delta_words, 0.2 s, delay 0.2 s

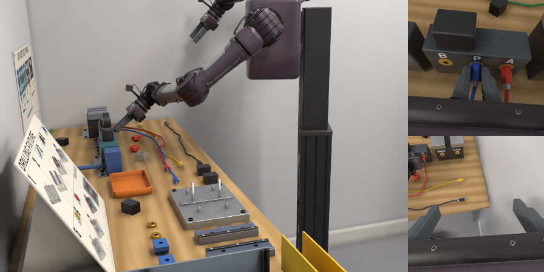R -48 129 2132, -68 73 -2, -15 -11 98, 110. L -360 449 1811, -75 63 -21, -27 1 96, 16. Base. Camera 1358, -1 26 96, 100 4 0

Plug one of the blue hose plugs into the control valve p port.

R left 5 down 1 tipaway 0 L right 6 down 1 away 2 tipleft 1 close 15 B501500501
